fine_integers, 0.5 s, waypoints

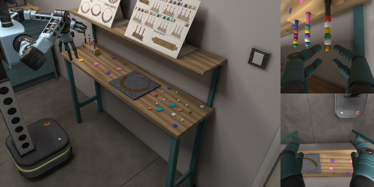R 251 -350 1071, 0 0 -100, 0 100 0, 112, tips 19 -66 131, 19 66 131, -19 66 131, -19 -66 131. L 650 163 974, 73 -50 -47, 56 83 0, 25, tips 18 21 131, 19 -20 131, -19 -20 131, -19 20 131. Base. Camera -286 -1594 1706, 54 61 -58, 75 -66 1
25084,-35027,107145,-39,-31384,-64,11170,1852,-6587,13115,1857,6571,13121,-1857,6572,13121,-1857,-6575,13119,64968,16336,97398,6152,19878,-3682,2491,1848,2071,13145,1857,-2041,13137,-1857,-2025,13112,-1857,2050,13088,0,0,0

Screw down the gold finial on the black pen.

25062,-35031,107146,-39,-31385,-56,11170,1852,-6583,13117,1857,6567,13123,-1857,6567,13123,-1857,-6567,13123,64910,16725,97486,-73,20563,-65,1507,1848,1460,13146,1857,-1435,13139,-1857,-1549,13116,-1857,1659,13084,5,5,0
